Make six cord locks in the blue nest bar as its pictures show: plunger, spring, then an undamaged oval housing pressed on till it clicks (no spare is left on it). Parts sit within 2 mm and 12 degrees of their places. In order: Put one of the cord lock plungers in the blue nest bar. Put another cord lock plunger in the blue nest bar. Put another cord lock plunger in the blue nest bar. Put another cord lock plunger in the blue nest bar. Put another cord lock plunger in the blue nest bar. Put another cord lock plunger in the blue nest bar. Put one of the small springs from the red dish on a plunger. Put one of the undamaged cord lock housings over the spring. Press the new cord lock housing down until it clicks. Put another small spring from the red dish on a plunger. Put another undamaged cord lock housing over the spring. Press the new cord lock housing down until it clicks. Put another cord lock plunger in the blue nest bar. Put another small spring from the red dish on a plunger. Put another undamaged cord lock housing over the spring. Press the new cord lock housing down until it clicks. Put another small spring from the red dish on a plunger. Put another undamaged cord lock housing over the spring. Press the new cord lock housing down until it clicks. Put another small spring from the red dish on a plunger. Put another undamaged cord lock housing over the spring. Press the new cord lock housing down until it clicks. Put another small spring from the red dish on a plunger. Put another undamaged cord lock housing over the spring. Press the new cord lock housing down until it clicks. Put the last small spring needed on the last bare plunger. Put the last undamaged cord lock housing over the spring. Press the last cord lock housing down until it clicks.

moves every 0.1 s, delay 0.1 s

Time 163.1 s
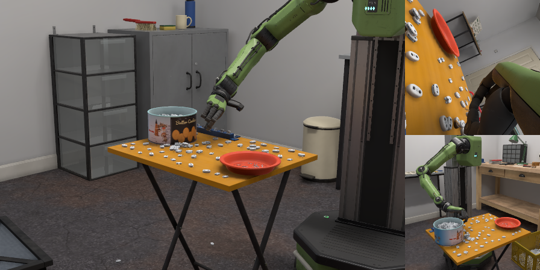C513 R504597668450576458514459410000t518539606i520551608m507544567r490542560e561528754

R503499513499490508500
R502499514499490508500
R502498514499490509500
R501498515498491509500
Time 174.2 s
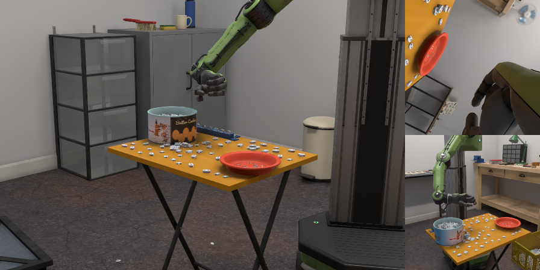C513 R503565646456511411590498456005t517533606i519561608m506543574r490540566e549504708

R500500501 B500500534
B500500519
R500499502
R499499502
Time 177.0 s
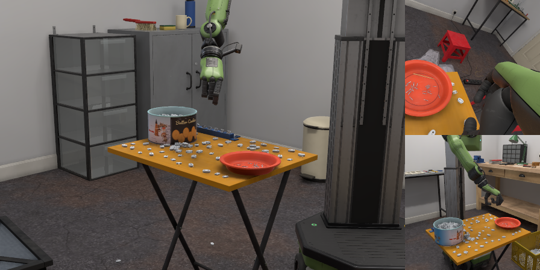C513 R510568622499600500493500400015t517526606i517568608m506544574r490540566e527464689

R505498500505508496500
hold
hold
hold
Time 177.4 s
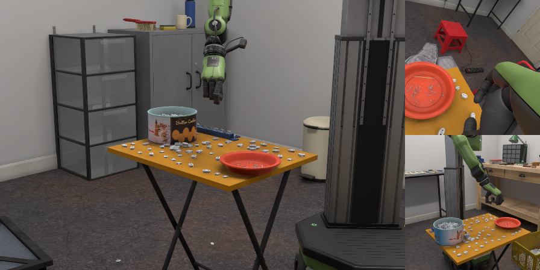C513 R512567622505600506483506402015t517526606i517568608m506544574r490540566e526458683

hold
hold
R500499499
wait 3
R500501500
R500506500e500506500
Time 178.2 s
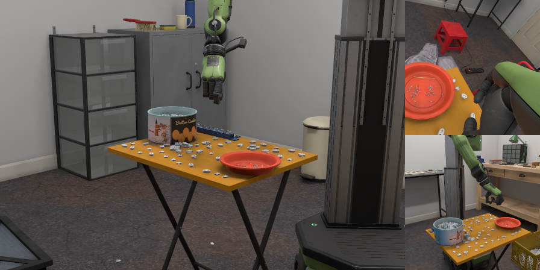C513 R512567622505600506484506402015t517526606i517568608m506544574r490540566e526458683

R500513500e500513500
R500519500e500519501
R500525499e500524503
R500528499e501526505
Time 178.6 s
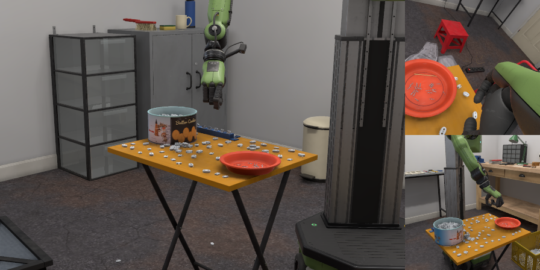C513 R512572622505600505484506402015t517526606i517568608m506544574r490540566e526463683

R500527499e501526504
R499527498e500524502
R499527498e500524502
R499526498e500523501
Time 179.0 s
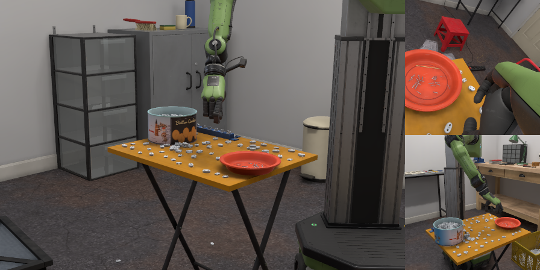C513 R512582622504600505483505402015t517526606i517568608m506544574r490540566e526474684

R500526498e500523500
R500526498e500523500
R499526498e500523501
R499526498e500523501
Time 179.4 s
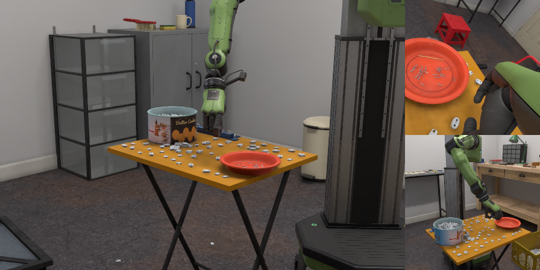C513 R512593622504600505483505402015t517526606i517568608m506544574r490540566e526484684

R499525498e500522500
R500521498e500520496
R500515498e499514495
Re500507497
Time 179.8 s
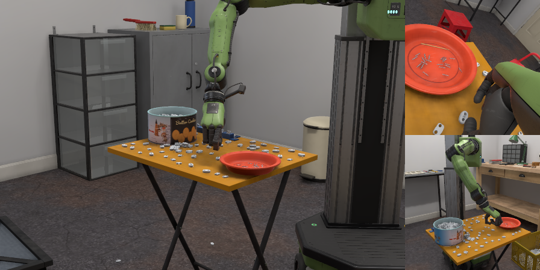C513 R512602622504600505483506402015t517526606i517568608m506544574r490540566e526494683

hold
hold
R500500500
hold
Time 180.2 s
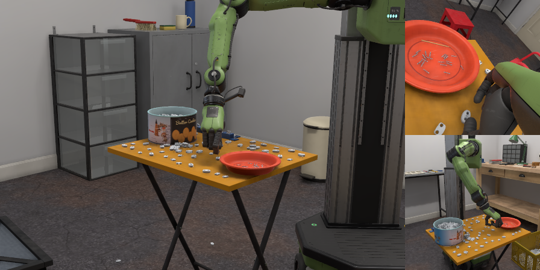C513 R512604622505600505484506402015t517526606i517568608m506544574r490540566e526495683

R500500500
hold
R500499501500499499500
hold
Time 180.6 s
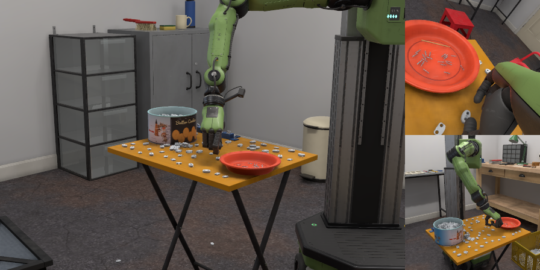C513 R512604622505600506484506402015t517526606i517568608m506544574r490540566e526495683

R500500500
hold
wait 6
R500502500
R500508500e500508501
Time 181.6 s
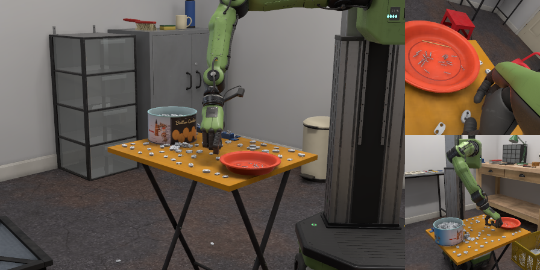C513 R512604622506600506484506401015t517526606i517568608m506544574r490540566e526495683

R500514500e500515501
R500517500e500517500
R500513499e500513500
hold
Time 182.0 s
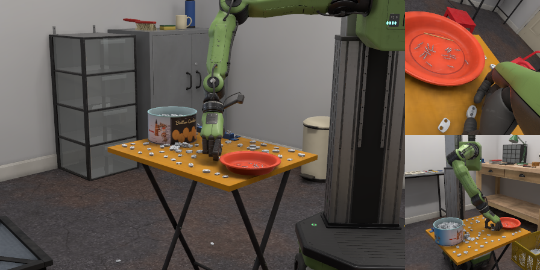C513 R512610622506600506484506401015t517526606i517568608m506544574r490540566e526500683

hold
hold
hold
R501500501t500501500i500500501
R501500501501500499500t500505500i500496501
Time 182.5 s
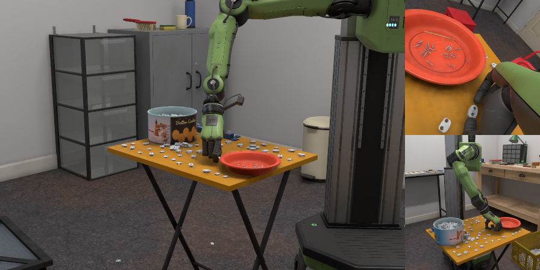C513 R512610622506600505484506401015t517526606i517567607m506544574r490540566e526502683

hold
Ri500495500
Rt500502500i500497500
Rt500500499i500497498
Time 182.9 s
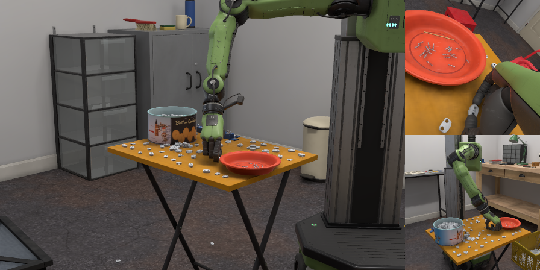C513 R512610622506600506484507401009t517530606i518564608m506543574r490540566e526501682

Rt501501499i501496498m500500499r500500499
R500500500t501502499i501495498m500500498r500500498
Rt501504499m500500497r500500497
Rt500505499i501495499m500500497
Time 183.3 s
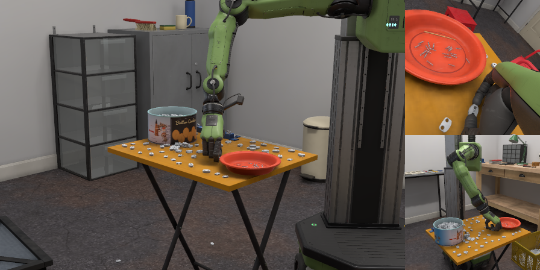C513 R512610622506600506484507401008t518530606i518562607m506543572r490540564e526501682

Rt500506498i501494499m500500497r500501498
Rt500507497i501494498m500500497r500501498
Ri501493497m500500497r500500497
Rt500508497i501492497m500500497r500500497
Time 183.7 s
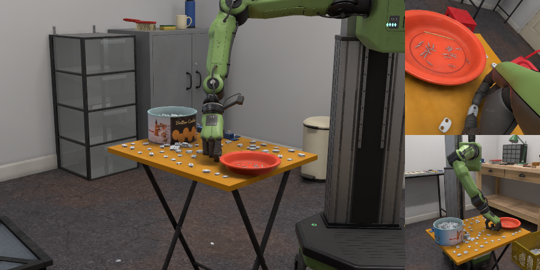C513 R512610622506600506484507401007t518531607i518562608m506543568r490541562e526501682

Rt500505498i500495498m500500497
R500496500t500504498i500496499r500501497e500496500
R500490500t500503498i500497499m500501498e500490500
R500482500t500502498m500501500r500501500e500482499
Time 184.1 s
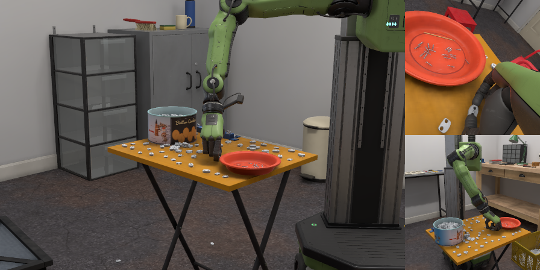C513 R512609622506600506485507401007t517531607i518562608m506544565r490542558e526500682

R501475501i500498499m500500502r500500502e500477497
R501470501t500501499m500500504r500499503e500474495
R500471501r500499503e500475497
R501473502i500498500m500500503r500499503e500477499
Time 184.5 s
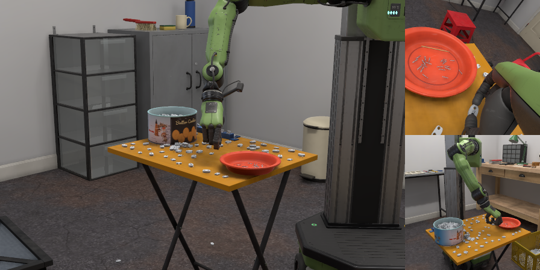C513 R512599621507600507485508401008t517531607i518562608m506544567r490541560e526491681

R502474503m500500503e500478500
R502474503r500500502e500477500
R501474502m500500502e500478500
R501476502t500500499e500478501
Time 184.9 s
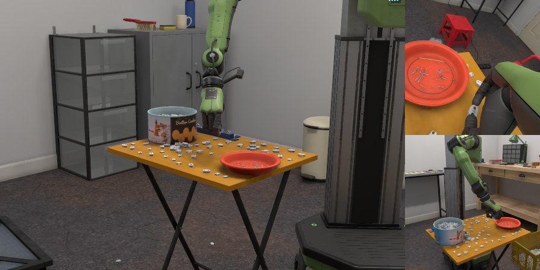C513 R512589622507600507485508401008t517531607i518563609m506544571r490541563e526481681

R501480502r500500501e500481504
R501488502m500500501e500489503
hold
Rt500502499i500498499
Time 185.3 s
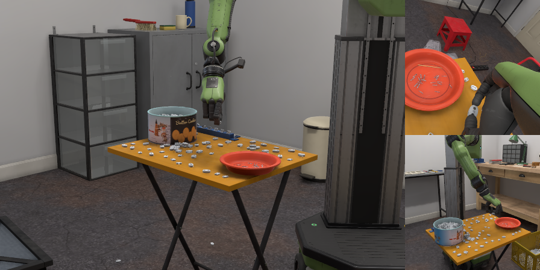C513 R512582622506600506484507401008t517530607i518562609m506544572r490541564e526473682

Rm500500499r500500499
hold
hold
R500498500
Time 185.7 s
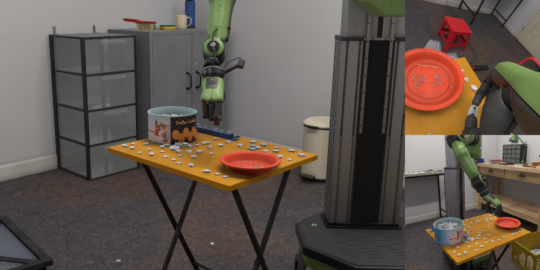C513 R512583622506600506485507401008t517530607i518562609m506544571r490541563e526474682

R500497499
R500496499
Rt500501499
hold
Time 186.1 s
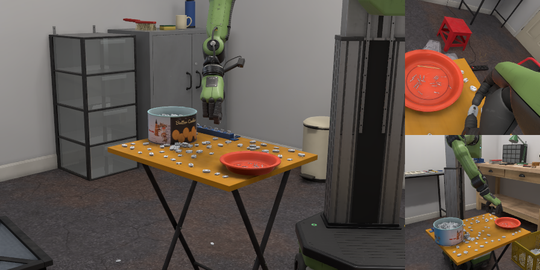C513 R512581622506600506485507401008t517530607i518562609m506544571r490541563e526473682

hold
B500500499
B500500491
B500500477
R500500502 B500500461
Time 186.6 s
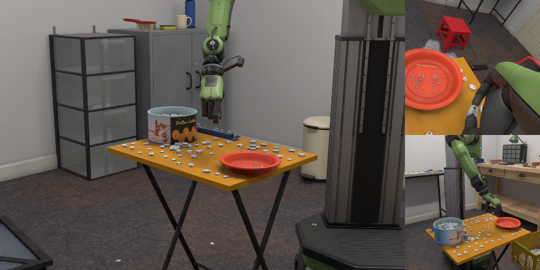C513 R511581624506600506483507402008t517530607i518562609m506544571r490541563e526472683

B500500448
B500500438
R500499501 B500500430
B500500426
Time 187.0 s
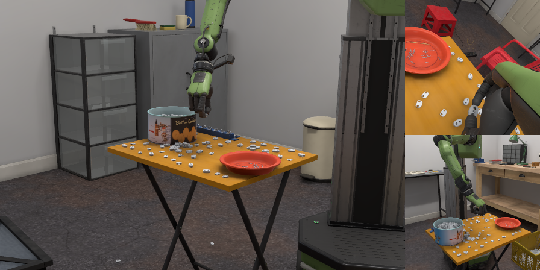C513 R501582648508600505468507406008t517530607i518562609m506544571r490541563e525473701

B500500425
R500500500 B500500428
B500500433
B500500441
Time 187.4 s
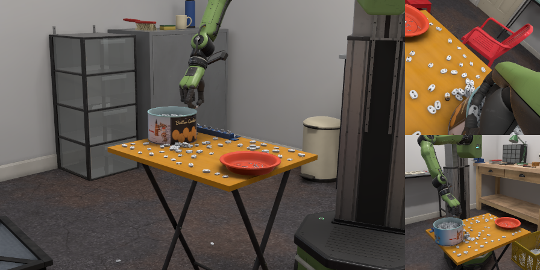C513 R495581683508600503448507415008t517530607i518562609m506544571r490541563e530472729

B500500452
B500500465
R500500498 B500500479
hold
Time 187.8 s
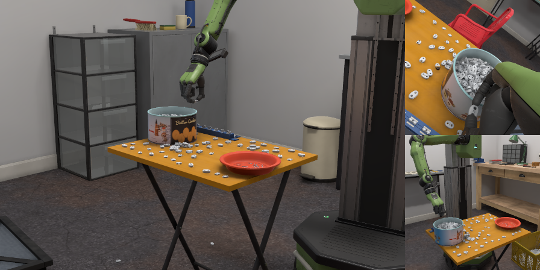C513 R495581703509600502437507423008t517530607i518562609m506544571r490541563e537473747

R500499498
hold
hold
hold
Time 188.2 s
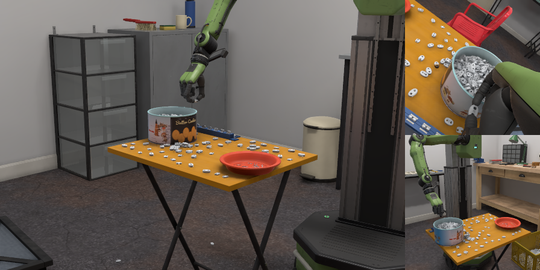C513 R495581704509600502437507423008t517530607i518562609m506544571r490541563e537472748

R499499500500498501500
R497499500499497502500
R496498500498495503500
R495498501498493504500
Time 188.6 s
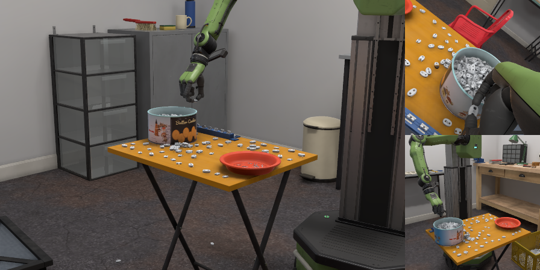C513 R494581704507600501439505421008t517530607i518562609m506544571r490541563e537473749

R494497501498492505500
R493497501497491506500
R494498501496490507500
R495499502497490507500
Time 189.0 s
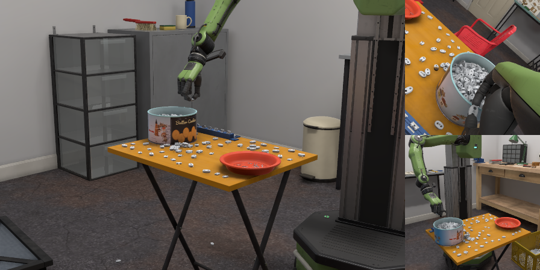C513 R491580704499600498450498414008t517530607i518562609m506544571r490541563e539476751

R496500503497491507500
R496500502497491507500
R496500502497491507500
R497500503497491508500
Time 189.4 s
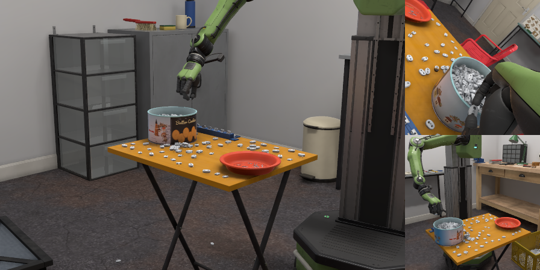C513 R488580705489599493463489408008t517530607i518562609m506544571r490541563e543481754

R497501503497491508500
R498501503497491508500
R499501502497491508500
R499501502497491509500
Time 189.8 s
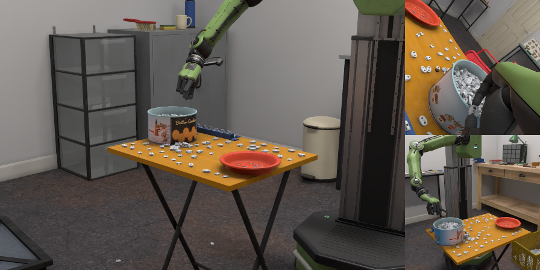C513 R487580706479597487477482404008t517530607i518562609m506544571r490541563e546486756

R499501502496491509500
R499501503496491509500
R499501503497492510500
R500502502497492510500
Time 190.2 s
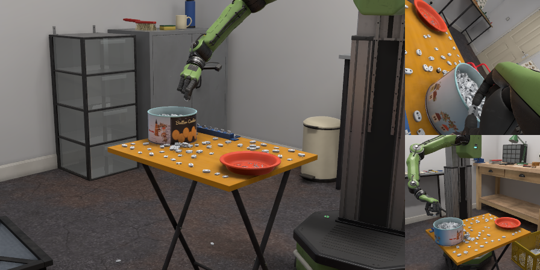C513 R486580707468592478493475403008t517530607i518562609m506544571r490541563e549491757

R501502502497492510500
R501502502497492510500
R501501502497493510500
R502501502497493511500
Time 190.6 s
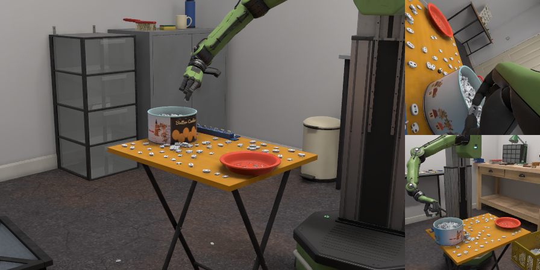C513 R486581707458586470508471405008t517530607i518562609m506544571r490541563e552496757

R502501502497493511500
R503501502496493512500
R503501502496493512500
R503500502497493512500
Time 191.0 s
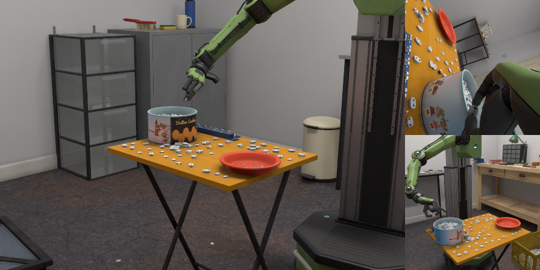C513 R486581708448576461524469408008t517530607i518562609m506544571r490541563e554501757

R503500502497494512500
R504500502497494512500
R505499502497494512500
R505498502497494513500
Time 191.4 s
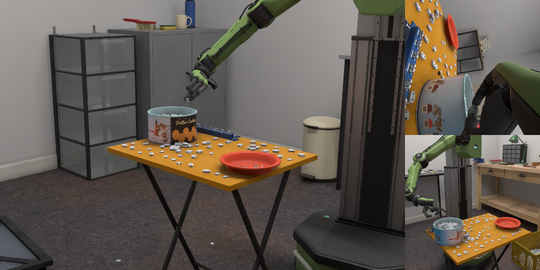C513 R487581708439564453538471412008t517530607i518562609m506544571r490541563e556506756

R506499502496494513500
R506498502496495513500
R506497502497495513500
R506497503497495514500
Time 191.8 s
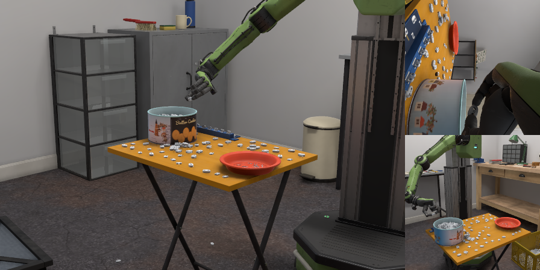C513 R489579709433549444550475417008t517530607i518562609m506544571r490541563e558510754

R507497502496495514500
R508496502496495514500
R508496503496496514500
R507495502497496514500
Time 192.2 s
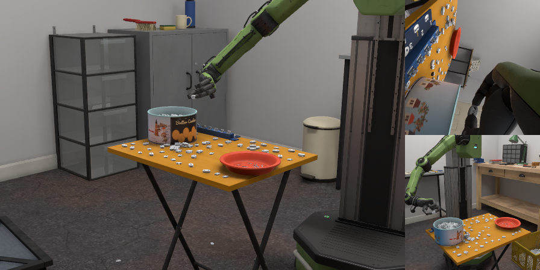C513 R492577710429531437561482423008t517530607i518562609m506544571r490541563e560513753

R507496501497497512500
R507496502497497511500
R506497502498498508500
R504497501499499506500
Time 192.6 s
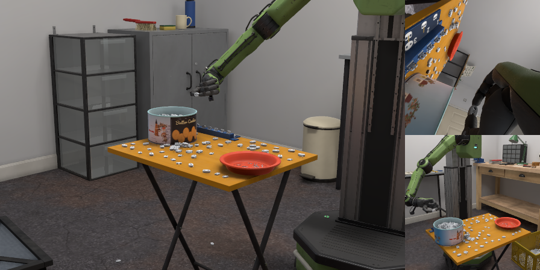C513 R495575710428516433567491426008t517530607i518562609m506544571r490541563e561516751

R502498500499499503500
hold
hold
hold
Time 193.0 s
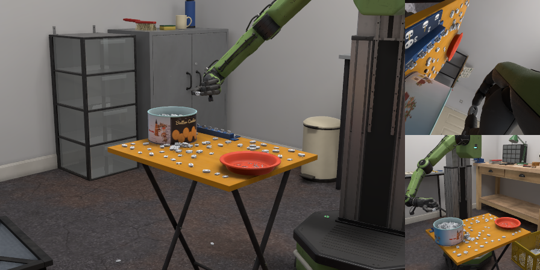C513 R496574710428513432568492427008t517530607i518562609m506544571r490541563e562516751

hold
hold
R500500500
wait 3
R500504500e500505500
R500512500e500512500
R500520500e500520500
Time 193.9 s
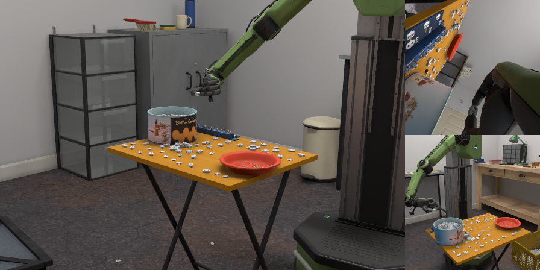C513 R496576711428513432568492427008t517530607i518562609m506544571r490541563e562517751

R500526500e501524499
R500529500e502526499
R499528500e502525499
R499525500e500523499
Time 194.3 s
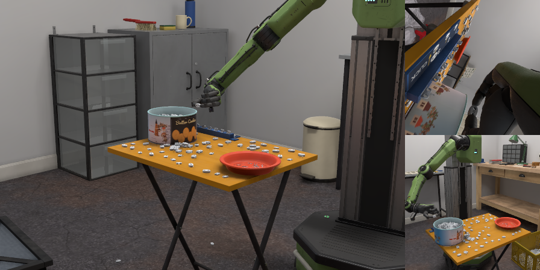C513 R496587711427513433567492426008t517530607i518562609m506544571r490541563e562526751

R499523501e500522500
R499519501e499521500
R499512500e498515500
hold
